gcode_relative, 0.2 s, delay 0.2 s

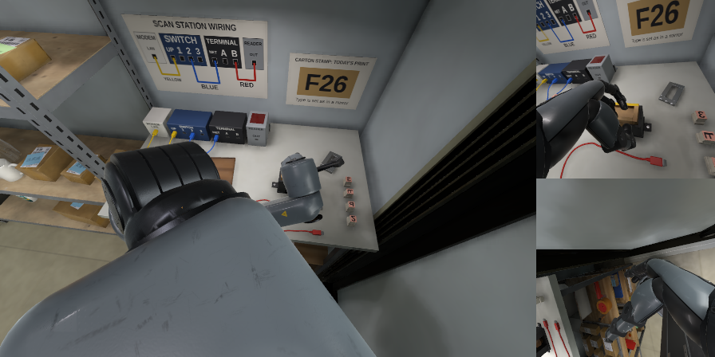R 226 -169 19, 23 94 -26, 33 -32 -89, 96, tips 17 -13 122, 29 106 123, 6 107 125, -18 107 121. L 391 301 128, 37 -12 -92, -20 -98 5, 15, tips 17 -25 108, 26 -68 109, 6 -44 75, -13 -40 67. Base. Head 56 56. Camera 90 59 655, 31 47 -83, 83 -56 0

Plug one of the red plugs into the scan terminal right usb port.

T2 G91 G1 X-5.3 Y-18.0 Z-25.6 A0.9 B1.6 C-4.1 S14.6
